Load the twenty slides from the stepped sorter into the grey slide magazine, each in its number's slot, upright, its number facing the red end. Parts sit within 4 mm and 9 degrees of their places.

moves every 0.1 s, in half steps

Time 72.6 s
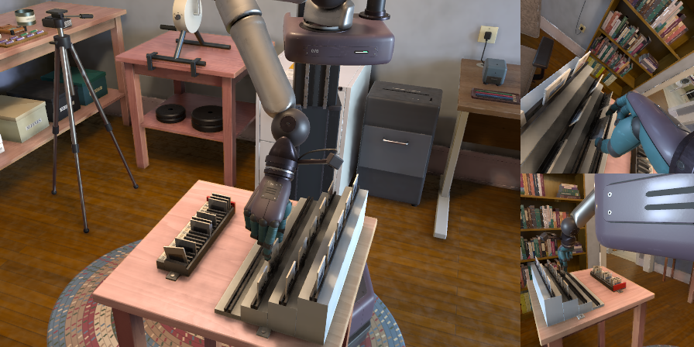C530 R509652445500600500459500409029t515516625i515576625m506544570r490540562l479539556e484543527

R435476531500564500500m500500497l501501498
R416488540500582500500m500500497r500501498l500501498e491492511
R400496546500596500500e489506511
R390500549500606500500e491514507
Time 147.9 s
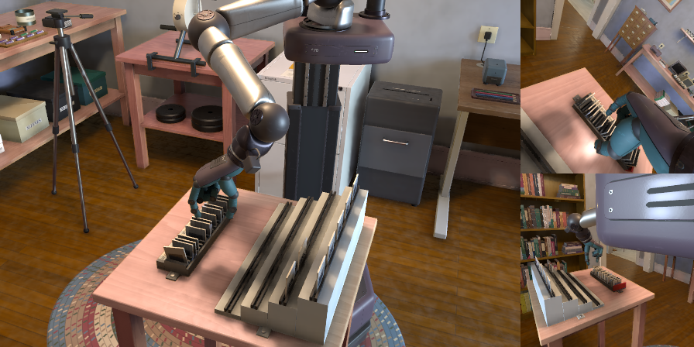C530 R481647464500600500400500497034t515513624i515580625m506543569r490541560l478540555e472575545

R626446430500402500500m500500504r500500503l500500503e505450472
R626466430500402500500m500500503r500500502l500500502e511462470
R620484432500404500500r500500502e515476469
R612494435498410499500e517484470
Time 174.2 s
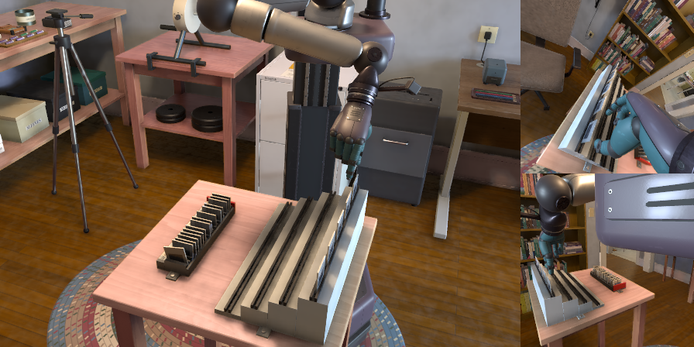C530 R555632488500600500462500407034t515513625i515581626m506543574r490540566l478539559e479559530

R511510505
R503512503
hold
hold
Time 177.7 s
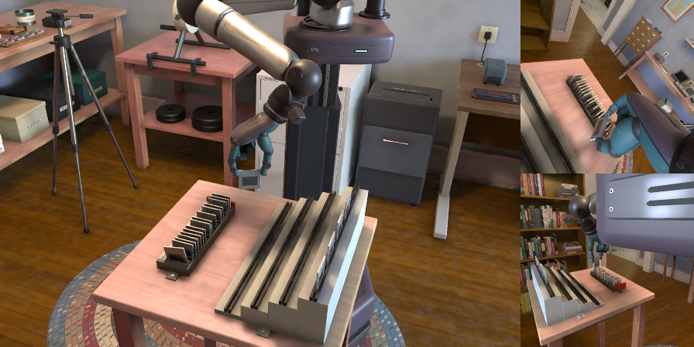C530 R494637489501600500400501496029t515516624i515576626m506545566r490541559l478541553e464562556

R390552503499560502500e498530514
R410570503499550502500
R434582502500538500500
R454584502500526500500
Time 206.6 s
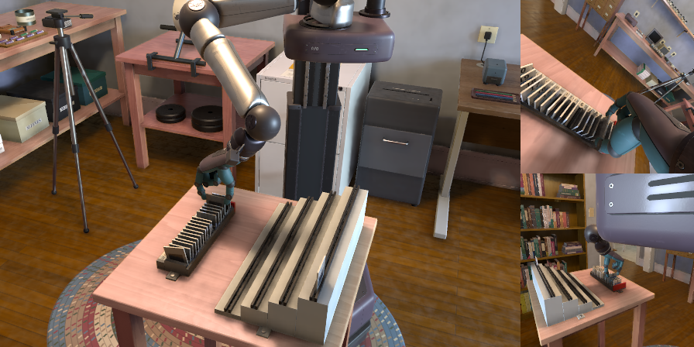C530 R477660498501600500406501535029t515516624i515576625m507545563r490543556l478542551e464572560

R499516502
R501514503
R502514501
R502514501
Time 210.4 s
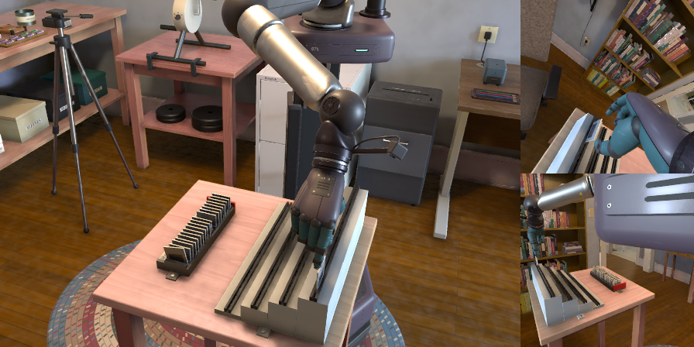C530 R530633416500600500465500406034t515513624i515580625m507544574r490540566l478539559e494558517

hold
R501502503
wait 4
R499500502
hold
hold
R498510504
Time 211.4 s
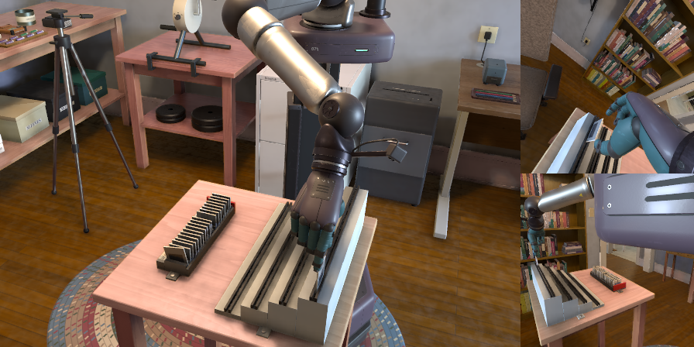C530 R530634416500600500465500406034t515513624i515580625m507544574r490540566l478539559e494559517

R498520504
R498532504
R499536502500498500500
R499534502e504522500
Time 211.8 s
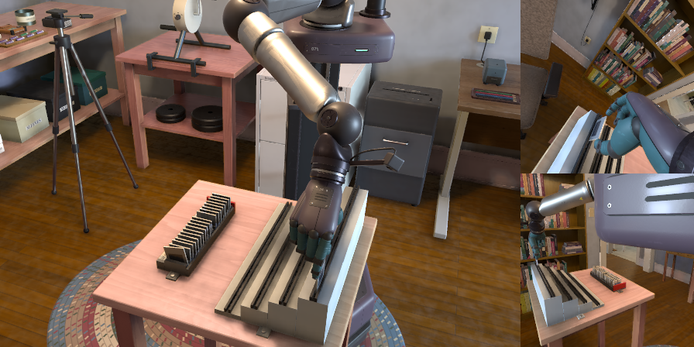C530 R530639416500600500466500406034t515513624i515580625m507544574r490540566l478539559e494561517

R499524502t500505500i501495500
hold
Rt500505500i500495500
Rt500502500i500498500
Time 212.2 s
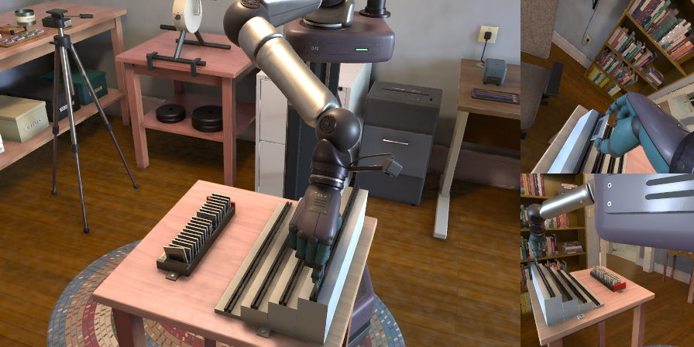C530 R530641416500600500466500406030t515516624i515577626m507544574r490540566l478539559e495563517

R501500503t500506499i500493499m500500498r500500498l501500498
R500494504500502500500m500500497r500500497
R497486507500504500500t500507499i501493499m500500497l501500497
R485476520500512500500m500500497r500500497
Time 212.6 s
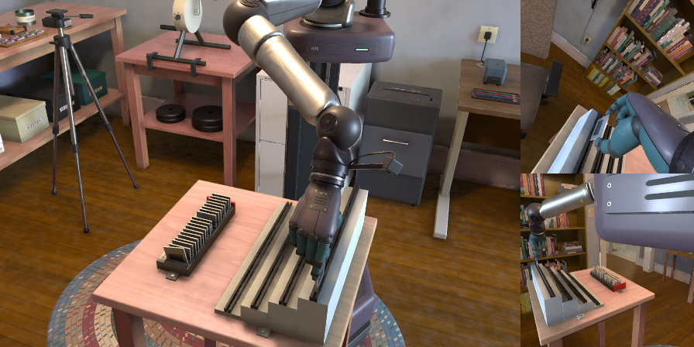C530 R530640417500600500465500407029t515516624i515576625m507544571r491540563l479539557e494563517

R469472537500524500500m500500497r500500497l500500498
R446478562500540500500m500500497l500500498
R428488582500554500500e450484540
R414496600500566500500m500500497r499501498l500501498e448492545
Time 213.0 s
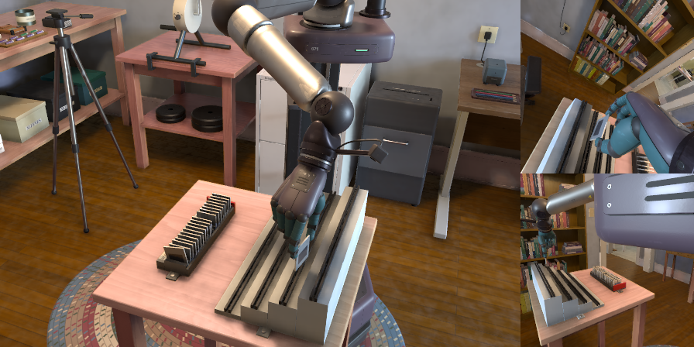C530 R520636428500600500443500418029t515516624i515576625m507544568r491540560l479539555e488559522

R402498613500574500500e445494553
R396500621500580500500e445490557
R391502628502584501500e450498557
R391502628502586501500r500502499
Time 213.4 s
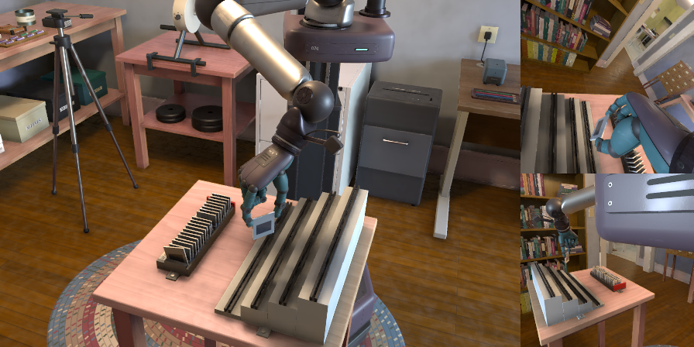C530 R502636448500600499412500453029t515516624i515576625m507544566r490541559l478540553e478558532

R395500625502584501500
R400502618502580501500
R405504612502574501500e460506563
R414518600502566501500e466518559
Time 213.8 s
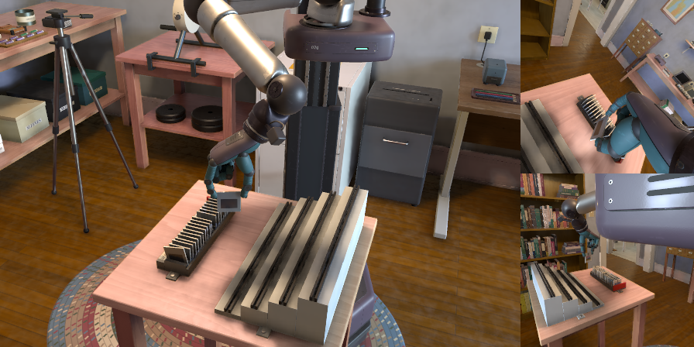C530 R485636468500600499400500498029t515516624i515576625m507544565r490542558l479540553e471559543

R424534592502560501500e473528554
R437556576502550501500e483536540
R449574563502542501500e491546531
R463584547502530501500
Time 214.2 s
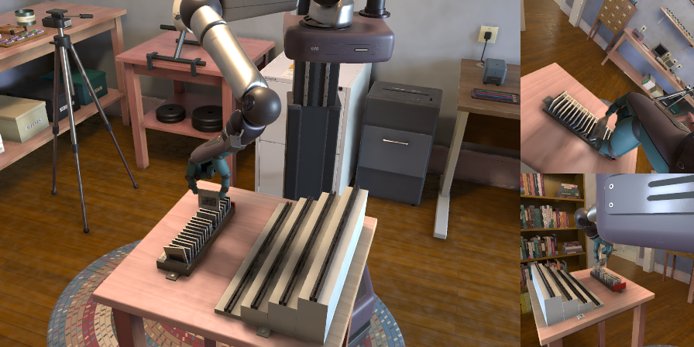C530 R474646481500600500404500527029t515516624i515576625m507544565r490542558l479540553e467565551

R474582535502522501500
R485568520500512500500
R493552510
R498528504
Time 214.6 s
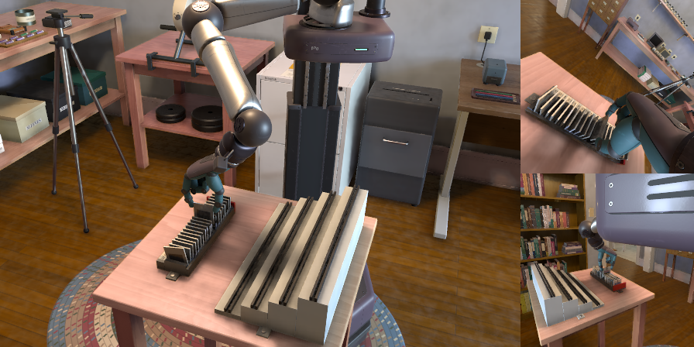C530 R471657484500600500406500535029t515516624i515576625m507544565r490542558l479540553e468572552

R501514503
hold
Rt501507499
hold
hold
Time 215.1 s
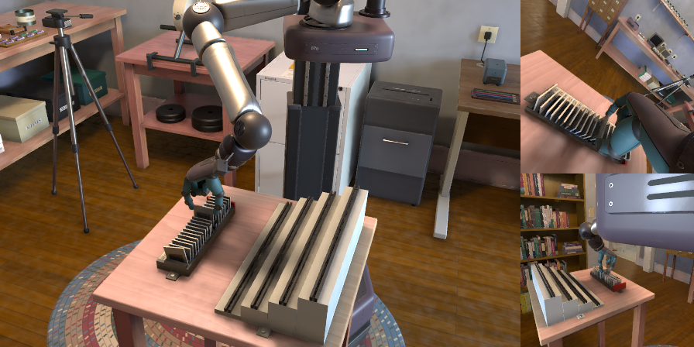C530 R471658484500600500406500534029t515516624i515577625m507544565r490542558l479540553e468572552

R502502501
R504504502
R504508502
R501512503
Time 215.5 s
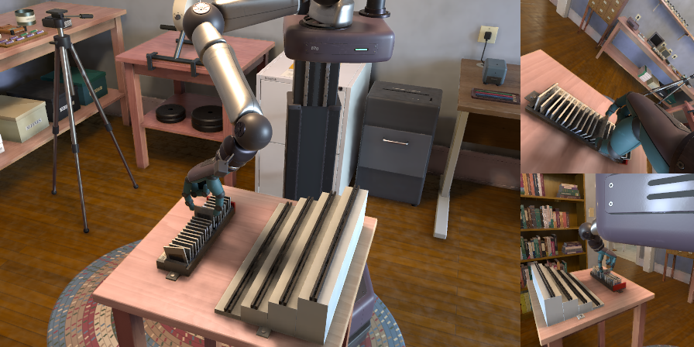C530 R471659484500600500406500534029t515516624i515577625m507544565r490542558l479540553e468573552

R501514503
R501514503
R501514503
R501516503
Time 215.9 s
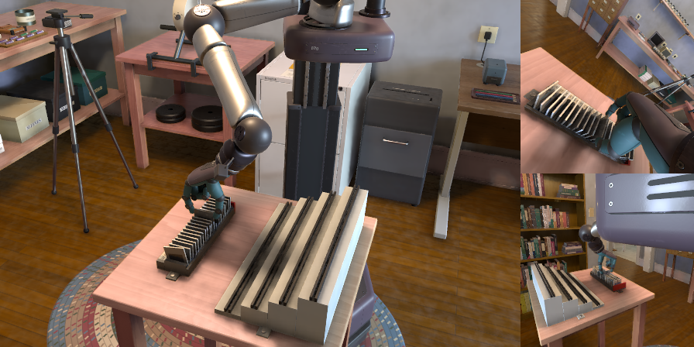C530 R471661484500600500406500534029t515516624i515577625m507544565r490542558l479540553e468574551

R502516501
R502516501
R502514501
R501514503
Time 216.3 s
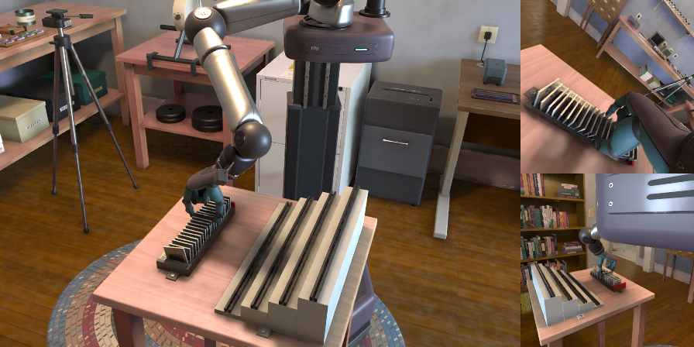C530 R471664484500600500406500534029t515516624i515577625m507544565r490542558l479540553e469575551

R501510503
hold
R502502501
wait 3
Rt501505500i500494500
R501498503t500502500i500498500
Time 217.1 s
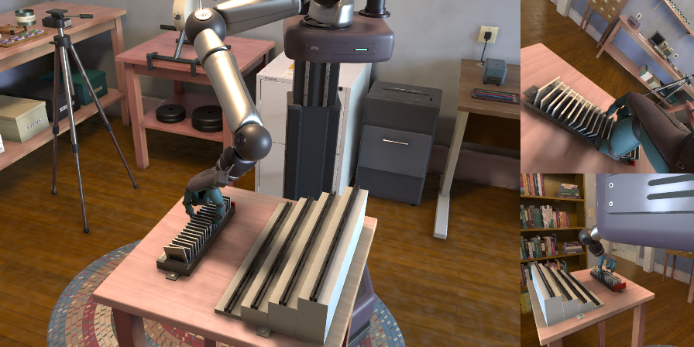C530 R471665484500600500406500534029t515517624i515577625m507544565r490542558l479540553e469576551

R501488503t500499500i500501500e497496503
R502476501t500497500i500503500e494492508
R510454498
R519438495
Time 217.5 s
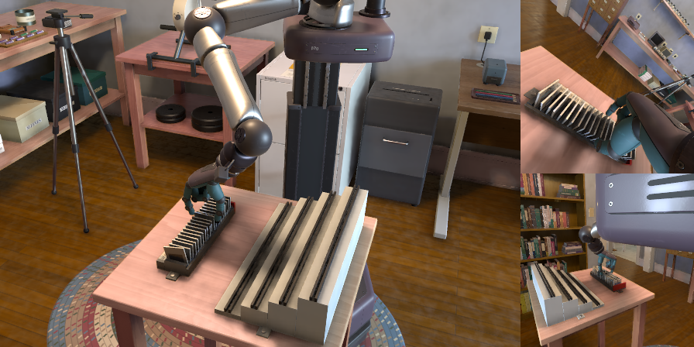C530 R472661484500600500406500534033t515514624i515579626m507544565r490542558l479540553e469574552

R537422490m500500503r500499502l500500502
R550416484m500500506r500498503l501498503
R554414481m500500506r500499503l501498503e506440466
R548422484m500500505l501499503e510426461
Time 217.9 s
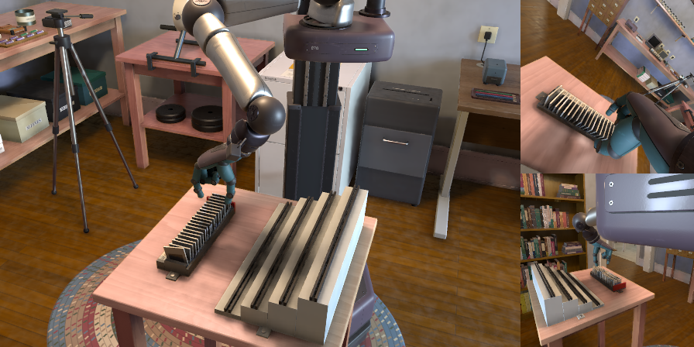C530 R479647481500600500406500534034t515513624i515580626m507544571r490541561l479539556e468567548

R533438490r500500502l500500502e510426467
R519454495m500500502r500500502l500500502e508436477
R509476499r500500502
Rr500500502l500500502
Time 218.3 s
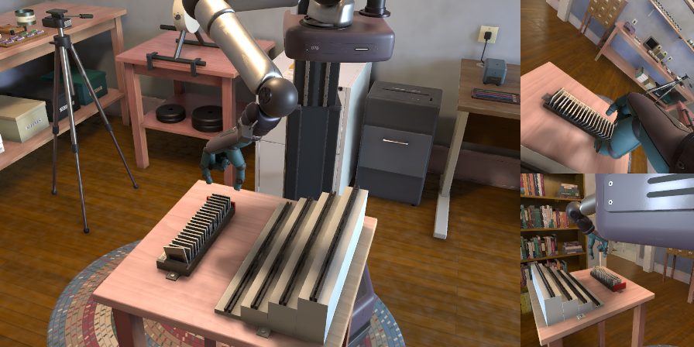C530 R483638480500600500406500534034t515513624i515580626m507544574r490541563l479539558e469556544

Rr500500502
hold
Rr500499501
Rr500499501
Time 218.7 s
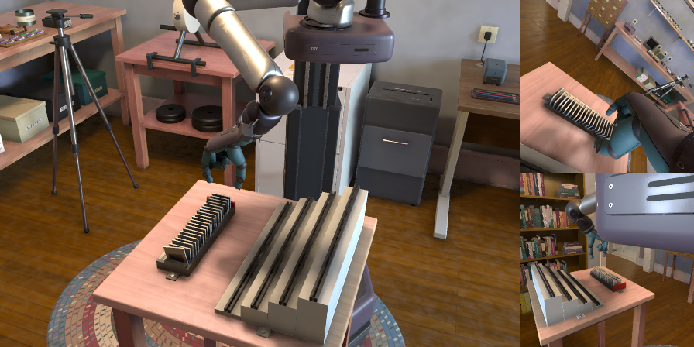C530 R483637480500600500406500534034t515513624i515580626m507544574r490541565l478539560e470556544

R497500501t500498500i500502500
R483500488499500497500
R467500471497500492500
R442502447495500487500
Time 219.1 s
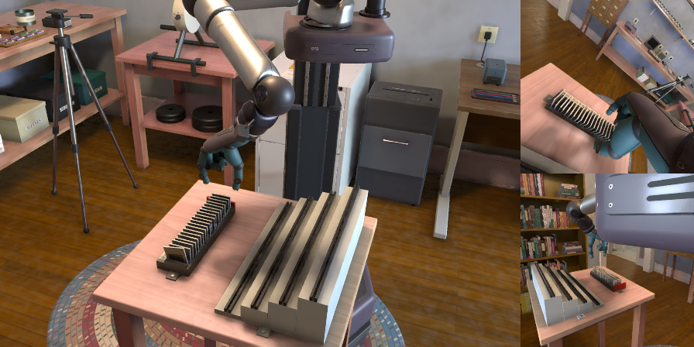C530 R481637477502600500406502534036t515512624i515581626m507544574r490540566l478539560e469555544

R423506430493500482500
R412520421492500479500
R409536418492500479500e516538477
R418554428491500481500
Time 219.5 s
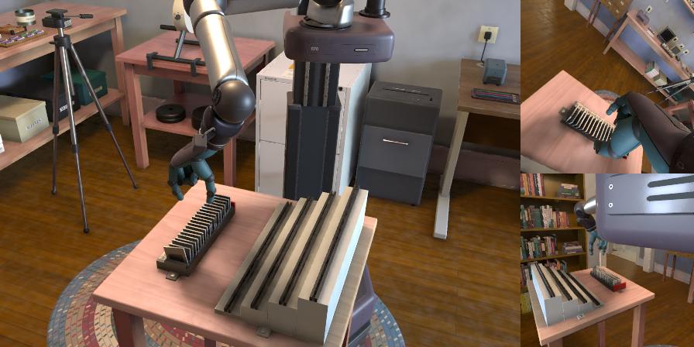C530 R467640464514599496407514534036t515512624i515582626m507544574r490540566l478539560e471559542

R432566441492500483500
R453570458
R472570475496500494500
R488558488
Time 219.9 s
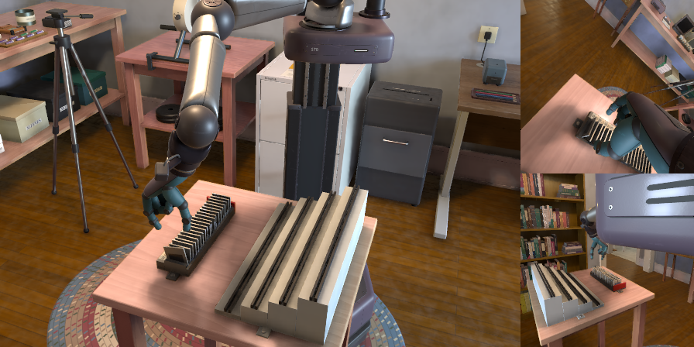C530 R458651455522597493409523534036t515512624i515582626m507544574r490540566l478539560e476568536

R497544497
R500524500
hold
hold
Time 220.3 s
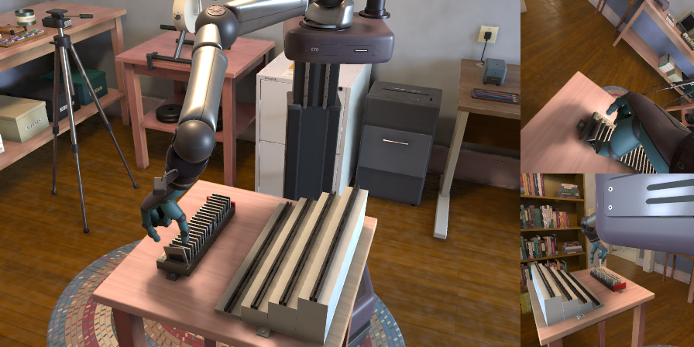C530 R457657455522597492409523534036t515512624i515582626m507544574r490540566l478539560e477571535

hold
R504508500501500503500
R505518498500500504500
R507528499
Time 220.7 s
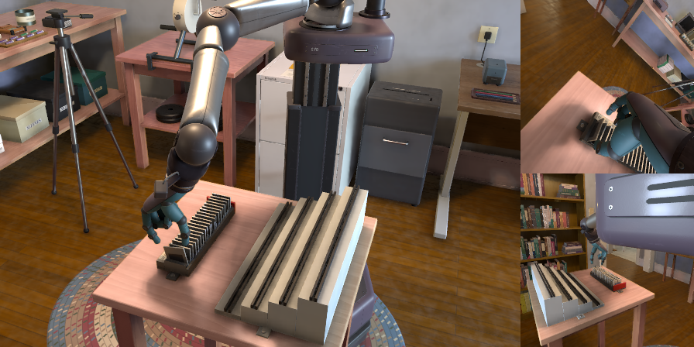C530 R457659454521598493408522534036t515512624i515582626m507544574r490540566l478539560e478571534

R509534499
R509530499
R506524501
hold
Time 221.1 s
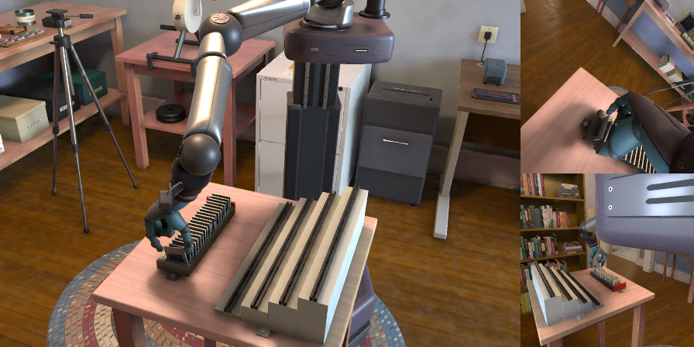C530 R458664454520598492408522534036t515512624i515582626m507544574r490540566l478539560e480574533

hold
R502502501
Rt500506500i500494500
Ri500490500
Ri500495500
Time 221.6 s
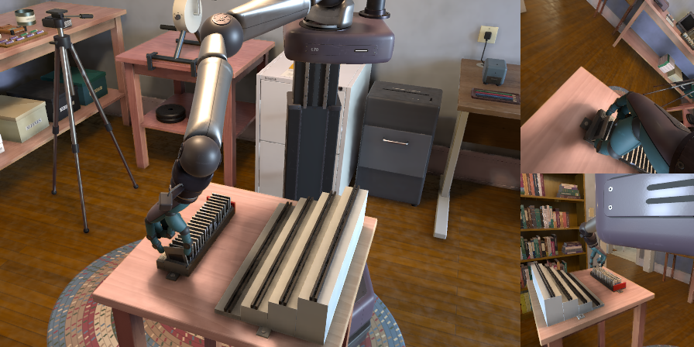C530 R458664454520598492408522534031t515515624i515577626m507544574r490540566l478539560e480574533

Rt500501500
Rt500505500i501495499m500500499r500500499l500501499
Rt500507500i501493499m500500497r500500497l501500497
Rt500508499i501493499
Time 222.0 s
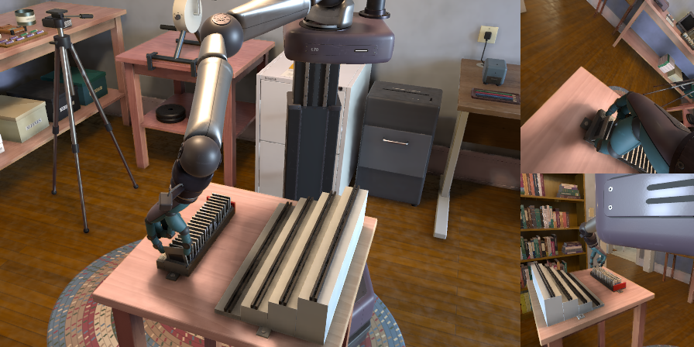C530 R458664454520598492408522534030t515515625i515576625m507544573r490540565l479539559e480575533

Rm500500497r500500497l501501497
Rm500500497r500500497l501500497
Rm500500497r500500497l500500498
Rm500500497l500500498
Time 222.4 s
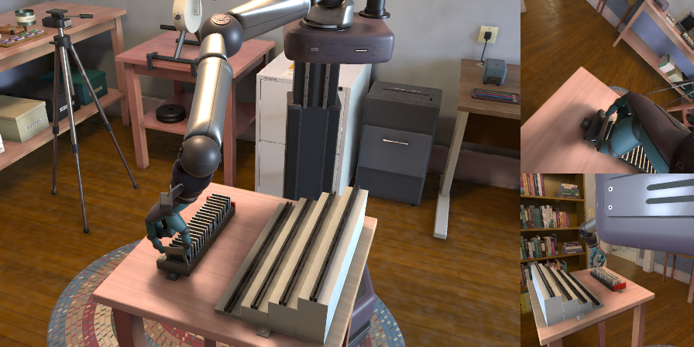C530 R458664454520598492408522534029t515516624i515576625m507544569r490540561l479539555e480575533

hold
Rt501507499i500493499m500501498r500501499l500501499
R502498501501500503500
R504496502501500507500
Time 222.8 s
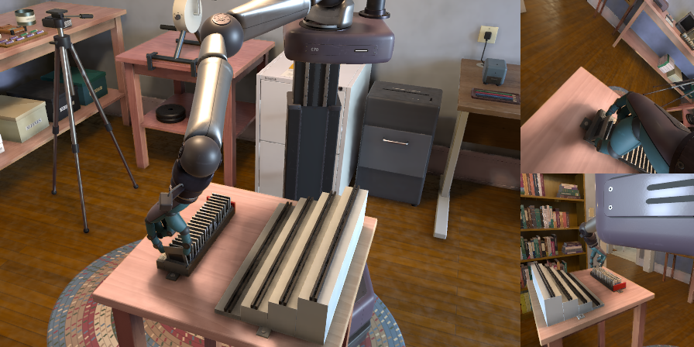C530 R458664454519598493408521534030t515516624i515576625m507545566r490540559l479540554e480574533

R507494499505500513500m500500499r499501499l500501499
R512492498507500518500
R512490497510500524500
R512490498509500525500
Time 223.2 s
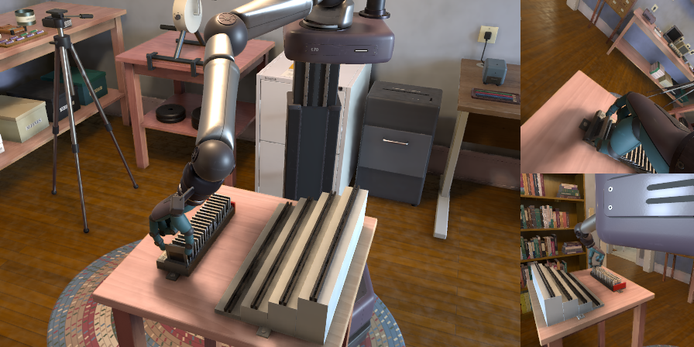C530 R459663453508600497407509534030t515516624i515576625m507544565r490541559l478541553e483573530

R510494498507500520500
R507496499505500513500
hold
R501500503501500503500
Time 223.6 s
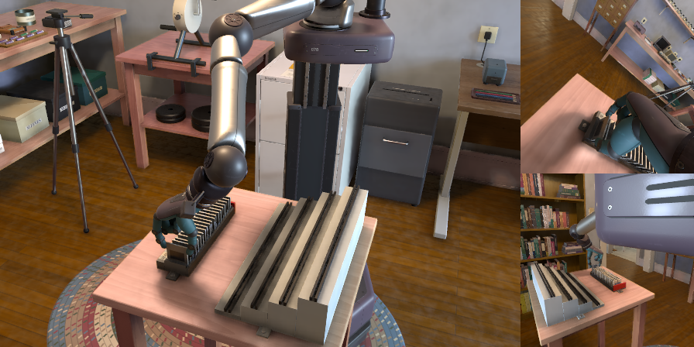C530 R460662453501600500406501535030t515516624i515576625m507544565r490541559l478541553e486573526

R501500503
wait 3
R502502501
R501506503
R501510503
